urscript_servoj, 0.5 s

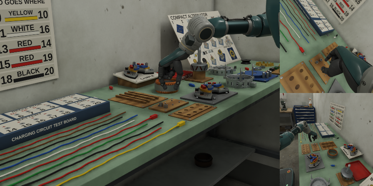R joints 55 50 -71 115 42 -63 43, 516 -88 77, -1 -1 -100, 92 40 -1, 11, tips 15 28 124, 15 66 126, 7 44 74, -10 40 66, -22 40 59. Torso joints 764. Base. Camera -178 815 368, 66 -71 -27, -74 -67 -4
servoj([0.9565, 0.8642, -1.2431, 2.0040, 0.7309, -1.1033, 0.7553])
rq_move(225)
set_thumb([0.015, 0.028, 0.124])
set_index([0.015, 0.066, 0.126])
set_middle([0.007, 0.044, 0.074])
set_ring([-0.010, 0.040, 0.066])
set_little([-0.022, 0.040, 0.059])
set_torso([0.764])
set_base([0.000, 0.000, 0.0000])

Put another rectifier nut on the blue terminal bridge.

servoj([0.9303, 0.8133, -1.3022, 1.9116, 0.7129, -0.9804, 0.6684])
rq_move(226)
set_index([0.015, 0.065, 0.126])
set_base([0.000, 0.000, 0.0001])
